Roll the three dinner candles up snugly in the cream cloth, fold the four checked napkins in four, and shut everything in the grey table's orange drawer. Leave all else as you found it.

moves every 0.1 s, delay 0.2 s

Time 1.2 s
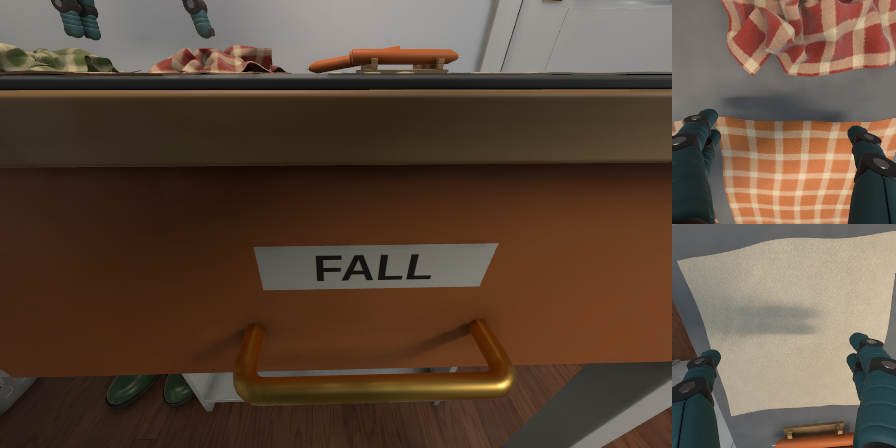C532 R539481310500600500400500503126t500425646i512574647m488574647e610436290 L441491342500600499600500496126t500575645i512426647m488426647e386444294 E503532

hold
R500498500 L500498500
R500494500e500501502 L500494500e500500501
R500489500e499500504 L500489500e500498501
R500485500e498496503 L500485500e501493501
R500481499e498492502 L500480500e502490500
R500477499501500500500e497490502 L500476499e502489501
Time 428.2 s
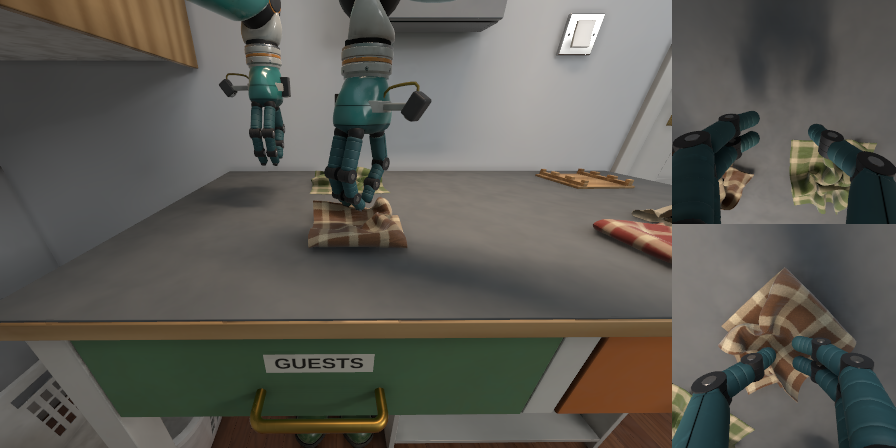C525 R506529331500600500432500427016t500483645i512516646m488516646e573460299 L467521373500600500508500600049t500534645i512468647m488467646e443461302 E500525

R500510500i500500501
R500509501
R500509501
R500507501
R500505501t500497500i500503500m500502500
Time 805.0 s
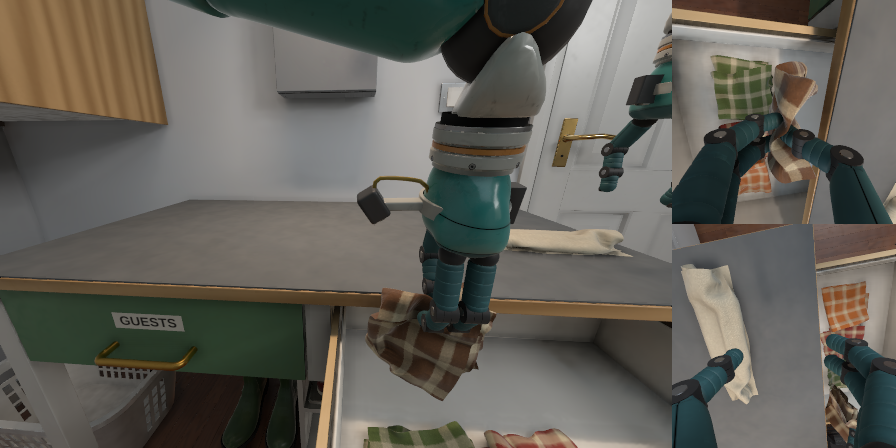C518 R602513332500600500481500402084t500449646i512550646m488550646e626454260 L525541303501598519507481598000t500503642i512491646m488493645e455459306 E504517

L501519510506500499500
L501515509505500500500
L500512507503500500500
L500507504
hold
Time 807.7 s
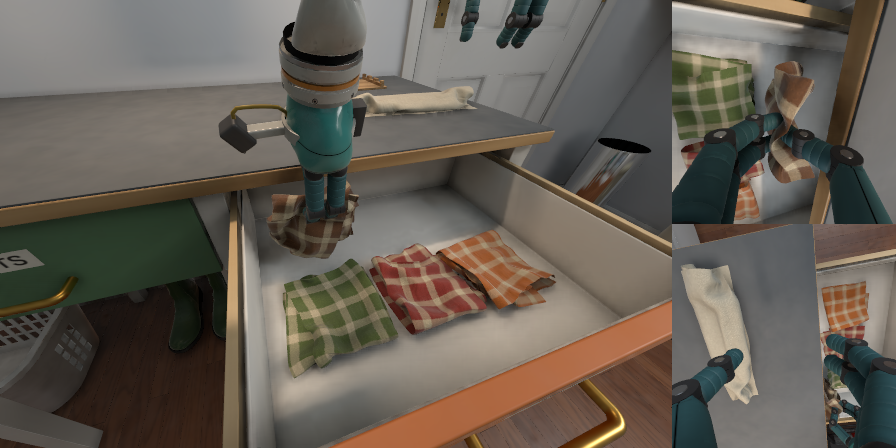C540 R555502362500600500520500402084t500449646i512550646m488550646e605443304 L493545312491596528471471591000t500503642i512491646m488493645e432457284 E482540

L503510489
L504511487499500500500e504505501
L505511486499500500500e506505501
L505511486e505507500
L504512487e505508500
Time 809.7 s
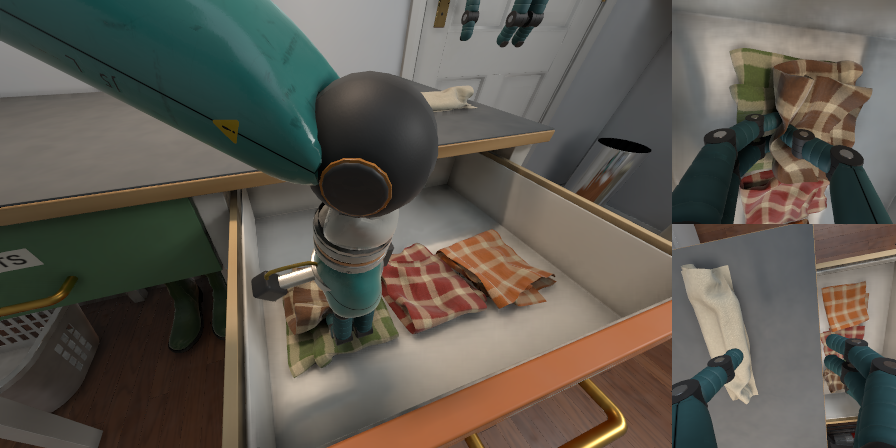C540 R556503364500600500519500402084t500449646i512550646m488550646e605444306 L501571291495599516470483594000t500503642i512491646m488493645e438477285 E482540

L502504493493500498500t500514504i500492501m500491502
L501501496494500498500t500513504i500494501m500492502
L500499498495500499500t500516503i500488501m500488502
L500499498496500499500t500506501i500495500m500495500
L501499498496500498500t500507500i500493500m500493500
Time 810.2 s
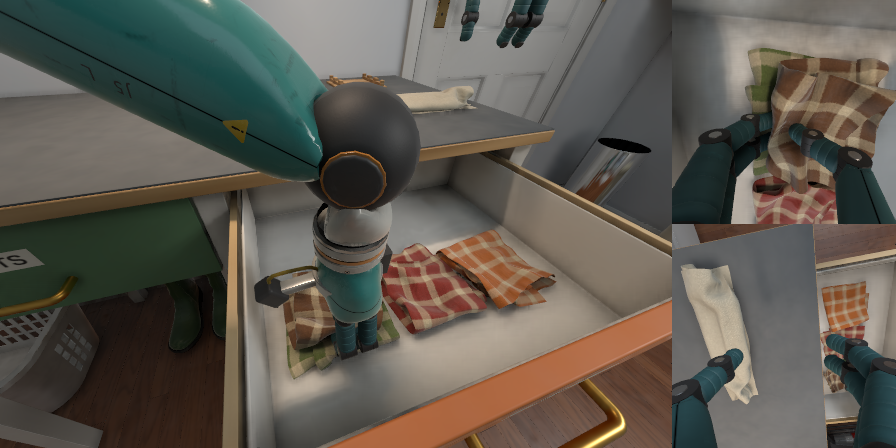C540 R556503364500600500519500402084t500449646i512550646m488550646e605444306 L502573288499600504470495595012t500515645i512486646m488486647e437479284 E482540

L501499498496500498500t500502500i500496500m500496500
L501499498496500499500t500505500i500494500m500494500
L501500497496500499500i500496500
L501500498497500499500t500506500i500494500m500495500
L500499498498500499500t500503500i500497500
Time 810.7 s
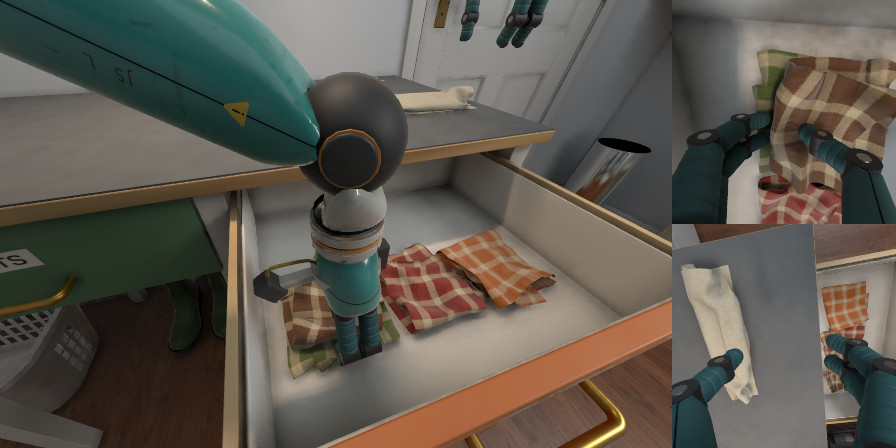C540 R556503364500600500519500402084t500449646i512550646m488550646e605444306 L503573286501600497470503595030t500524646i512477647m488477647e436480284 E482540

L500499497t500505500i500495500m500495500
L501500497499500500500
L501500498t500505500i500495500m500495500
L501499498
L501498498
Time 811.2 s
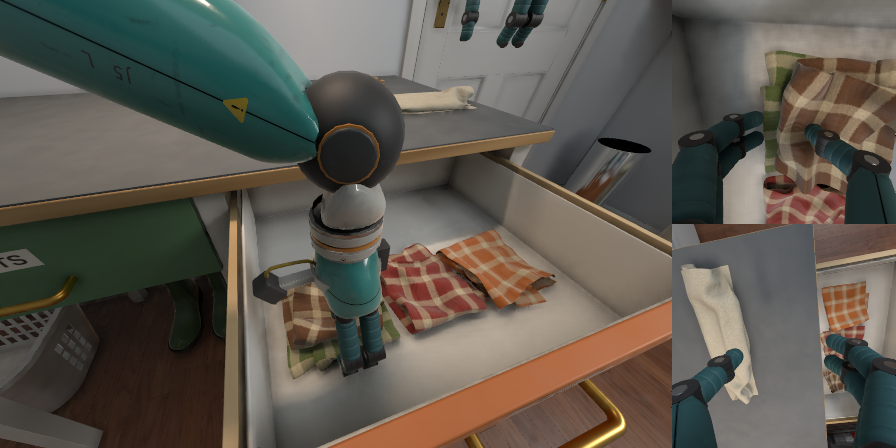C540 R556503364500600500519500402084t500449646i512550646m488550646e605444306 L503573285502600494470507595042t500530646i512471647m488471647e435480284 E482540

L500496499
L500493499
L500491499
L500489499501500501500
L500487500503500501500
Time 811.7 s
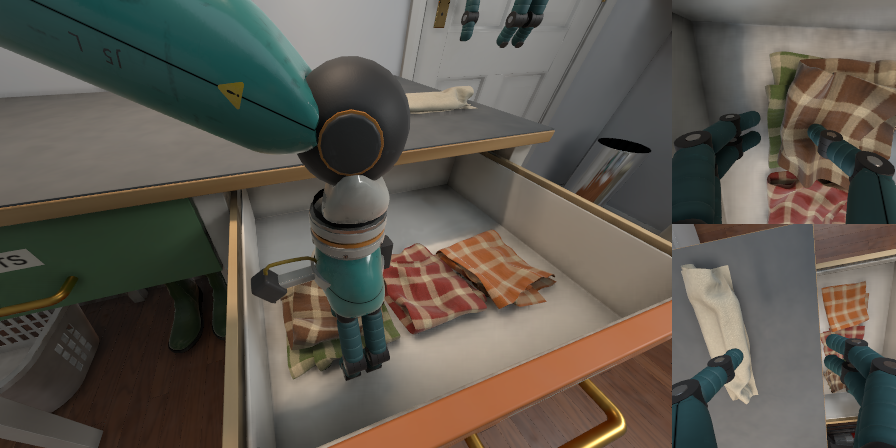C540 R556503364500600500519500402084t500449646i512550646m488550646e605444306 L503570284502600494470507595048t500533646i512468647m488468647e435479284 E482540

L500485501504500501500
L500483502504500501500
L499481504503500501500
L498479507
L496478512e496482502
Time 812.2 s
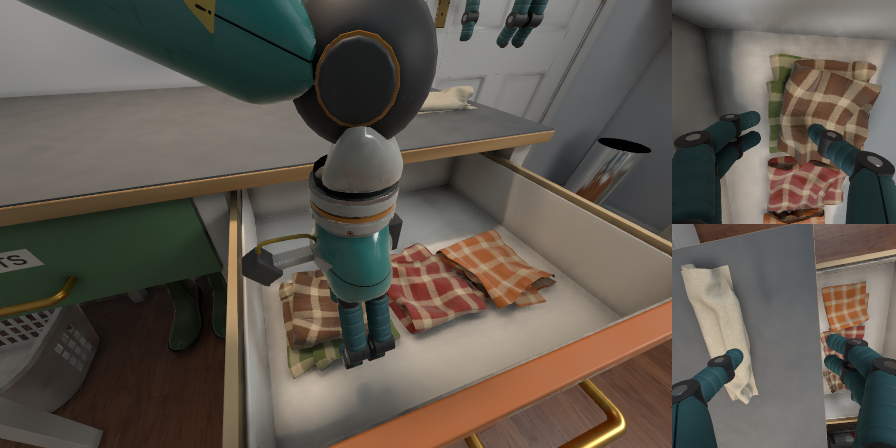C540 R556503364500600500519500402084t500449646i512550646m488550646e605444306 L503562285500600499470501595048t500533646i512468647m488468647e435474285 E482540

L495479514
L496482513
L496486510
L498492506
hold
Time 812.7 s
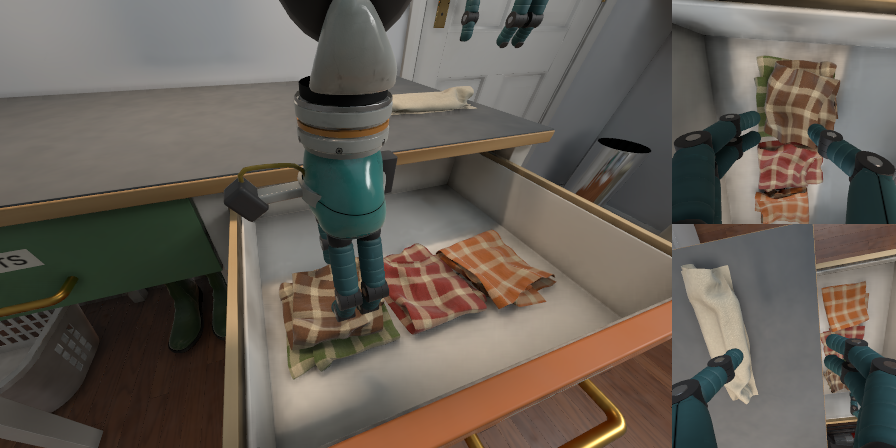C540 R556503364500600500519500402084t500449646i512550646m488550646e605444306 L501551291500600500470500595048t500533646i512468647m488468647e432466286 E482540

hold
hold
L502503500500496500500t500491500i500508500m500509500
L503507500501491501500t500488500i500512500m500512500
L504510500502488501500t500487500i500512500m500513500
L505511501502487501500t500497499i500502499m500503499
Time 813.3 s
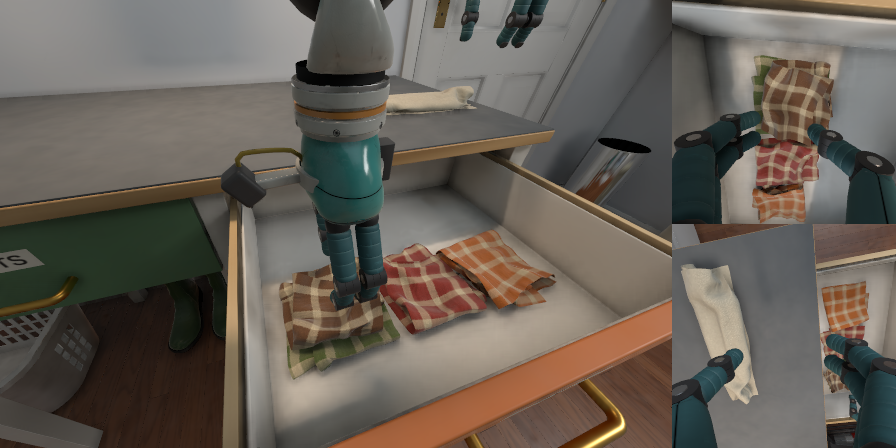C540 R556503364500600500519500402084t500449646i512550646m488550646e605444306 L501551292500600500467500595045t500531646i512470647m488470647e432465286 E482540

L505511501502485501500t500489496i500508497m500509497
L505512501502484501500t500498500i500501500m500502500
L505513501502486501500t500490497i500508498m500508498
L505513501502488501500t500485494i500512497m500512496
L503512501501491501500t500501501i500499501m500499501
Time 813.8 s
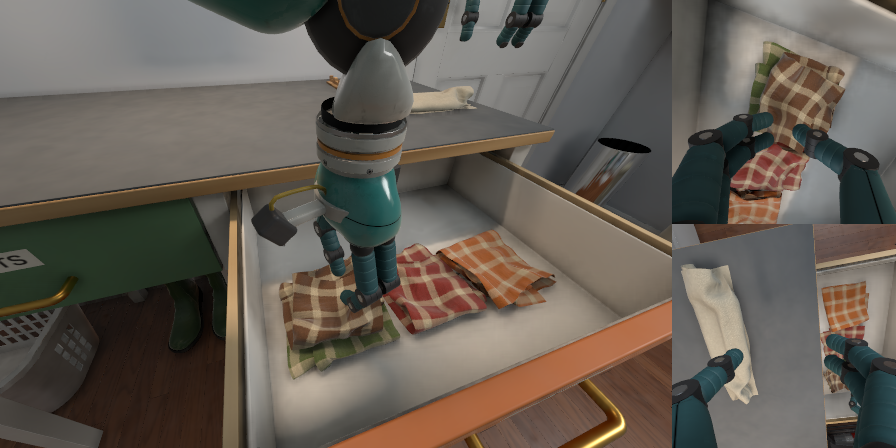C540 R556503364500600500519500402084t500449646i512550646m488550646e605444306 L504556292497600503444496583016t500516644i512482645m488483645e436470286 E482540

L502513500501494500500t500498500i500502500m500503500
L501513500501497500500t500510505i500495503m500494503
L500513500e504505499
L500513500t500506502
L500513500
